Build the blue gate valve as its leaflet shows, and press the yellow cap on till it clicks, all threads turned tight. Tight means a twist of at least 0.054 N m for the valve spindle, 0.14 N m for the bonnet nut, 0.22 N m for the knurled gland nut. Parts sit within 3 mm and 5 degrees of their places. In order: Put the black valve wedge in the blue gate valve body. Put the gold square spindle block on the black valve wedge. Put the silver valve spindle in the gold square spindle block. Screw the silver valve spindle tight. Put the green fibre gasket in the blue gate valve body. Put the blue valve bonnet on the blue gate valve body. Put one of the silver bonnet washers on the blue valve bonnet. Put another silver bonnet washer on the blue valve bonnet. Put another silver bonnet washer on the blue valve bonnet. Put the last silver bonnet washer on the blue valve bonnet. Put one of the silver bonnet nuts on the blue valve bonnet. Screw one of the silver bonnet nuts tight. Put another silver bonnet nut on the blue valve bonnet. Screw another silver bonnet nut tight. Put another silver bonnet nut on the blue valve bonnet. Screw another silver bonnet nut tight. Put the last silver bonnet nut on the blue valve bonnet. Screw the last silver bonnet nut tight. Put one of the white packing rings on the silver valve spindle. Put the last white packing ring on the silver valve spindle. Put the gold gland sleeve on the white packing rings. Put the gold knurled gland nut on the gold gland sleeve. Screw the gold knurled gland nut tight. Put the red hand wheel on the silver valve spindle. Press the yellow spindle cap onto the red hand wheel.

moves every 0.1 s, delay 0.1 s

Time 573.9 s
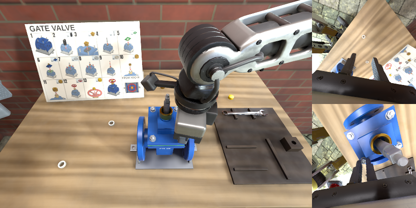C549 R518583295500600500530500595012e588513299 L431555295500600500449500586043e377511249 E500549

R498500498500557500500
R498500498500557500500e496492499
R498500499500557500500
R497500499500556500500
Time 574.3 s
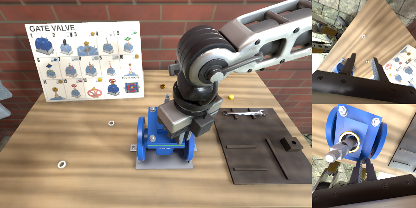C549 R517583294500600500591500541012e587510299 L431555295500600500449500586043e376511249 E500549

R497500500500556500500
R497500500500553500500e495492500
R498500500500533500500
R499500500500508500510
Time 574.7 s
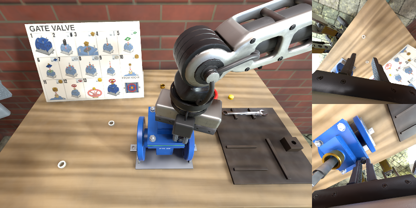C549 R516583294500600500594500466012e585507299 L431555295500600500449500586043e377511249 E500549

R500500500500479500508
R502500500500456500500
R503500500500445500500e505506500
R503500500500444500500
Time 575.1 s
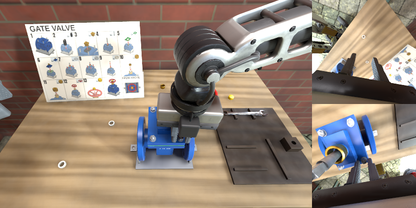C549 R516583294500600500600500504020e585508299 L431555295500600500449500586043e377511249 E500549

R503500501500444500500
R502500501500443500500
R502500502500443500500e503505500
R501500502500444500500
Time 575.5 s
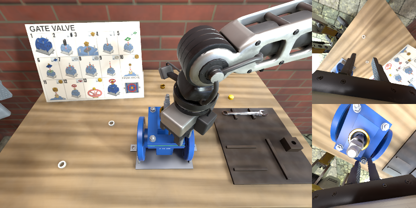C549 R517583294500600500571500570020e587511299 L431555295500600500449500586043e376511249 E500549

R501500503500444500500
R501500503500447500487
R500501502500467500500
R499500500500488500500
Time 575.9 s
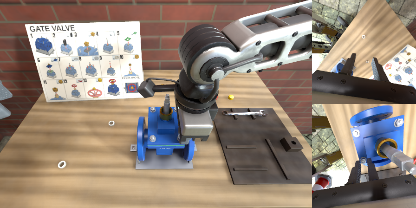C549 R518583295500600500491500600012e589514299 L431555295500600500449500586043e376511249 E500549

hold
R500500500500504500500
R500500499500523500500e499494499
R499500498500544500500
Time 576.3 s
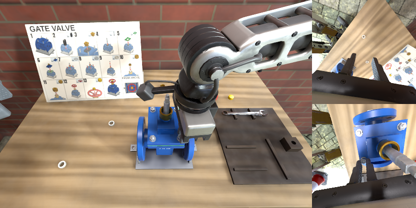C549 R518583295500600500493500600012e589514300 L431555295500600500449500586043e376511249 E500549

R499500498500554500500
R498500498500556500500
R498500498500557500500e496492499
R498500499500557500500
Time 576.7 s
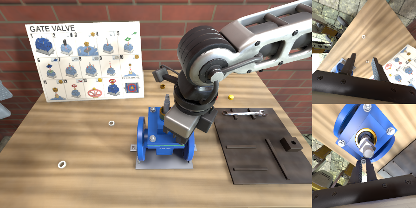C549 R518583294500600500566500575012e588512299 L431555295500600500449500586043e376511249 E500549

R497500499500556500500
R497500500500556500500
R497500500500557500500e494491499
R497500501501553500500
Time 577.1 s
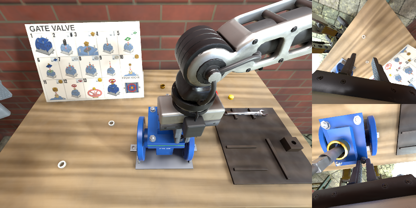C549 R516583294500600500600500501012e586509299 L431555295500600500449500586043e376511249 E500549

R498500501500533500500
R499500501500512500500
hold
hold
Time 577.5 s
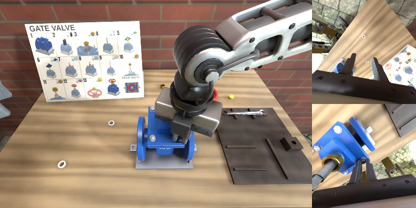C549 R516583294500600500592500461012e585506299 L431555295500600500449500586043e376511249 E500549

R501500500500476500510
R502500500500453500508
R503501500500444500500e504505500
R503500500500444500500
